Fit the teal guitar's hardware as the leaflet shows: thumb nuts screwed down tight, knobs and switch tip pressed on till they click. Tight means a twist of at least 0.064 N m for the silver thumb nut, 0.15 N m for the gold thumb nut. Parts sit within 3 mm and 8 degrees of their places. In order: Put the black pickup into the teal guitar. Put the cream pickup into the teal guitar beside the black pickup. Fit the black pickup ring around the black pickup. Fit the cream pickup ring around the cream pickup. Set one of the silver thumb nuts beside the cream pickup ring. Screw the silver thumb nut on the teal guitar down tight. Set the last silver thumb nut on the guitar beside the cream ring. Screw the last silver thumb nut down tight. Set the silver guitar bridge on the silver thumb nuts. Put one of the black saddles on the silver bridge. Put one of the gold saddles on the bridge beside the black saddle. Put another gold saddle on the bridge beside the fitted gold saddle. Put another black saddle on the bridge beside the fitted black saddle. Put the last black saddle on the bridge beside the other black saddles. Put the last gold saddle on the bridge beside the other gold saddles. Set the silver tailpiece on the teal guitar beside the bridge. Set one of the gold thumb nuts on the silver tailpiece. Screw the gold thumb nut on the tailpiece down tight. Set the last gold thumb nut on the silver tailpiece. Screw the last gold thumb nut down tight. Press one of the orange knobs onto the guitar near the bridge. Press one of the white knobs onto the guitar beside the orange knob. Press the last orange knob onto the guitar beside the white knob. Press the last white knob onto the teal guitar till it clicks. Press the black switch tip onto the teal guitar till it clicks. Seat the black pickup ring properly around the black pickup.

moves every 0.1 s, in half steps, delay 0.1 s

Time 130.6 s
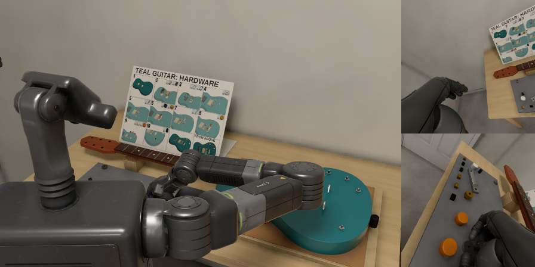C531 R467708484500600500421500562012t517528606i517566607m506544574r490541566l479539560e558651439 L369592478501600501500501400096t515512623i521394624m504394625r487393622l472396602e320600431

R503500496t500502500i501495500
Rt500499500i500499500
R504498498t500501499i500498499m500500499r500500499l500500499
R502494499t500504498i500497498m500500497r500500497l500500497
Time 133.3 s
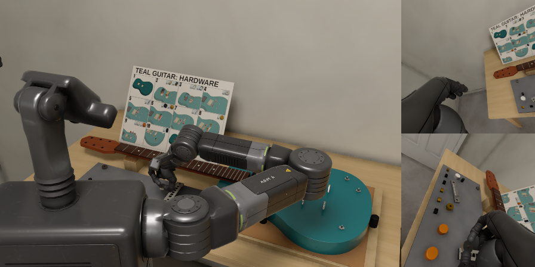C531 R471686484501600500430500571008t518531607i518562608m507545563r490542556l478541551e561641436 L369592478501600501500501400096t515512623i521394624m504394625r487393622l472396602e320600430

R594482487497538499500
R598494487497538499500
R599498489500538500500
R598498487500538500500
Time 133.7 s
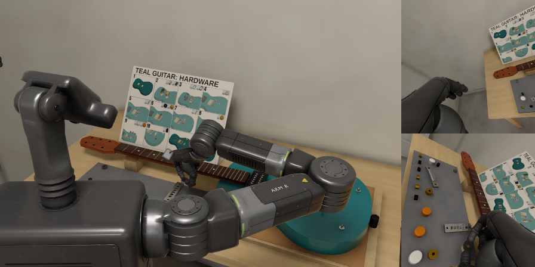C531 R489680481501600499452501588008t518531607i518562608m507545563r490542556l478541551e569639421 L369592478501600501500501400096t515512623i521394624m504394625r487393622l472396602e320600430

R598498487499538498500
R597498488499538498500
R599498489499538498500
R599498489499538498500
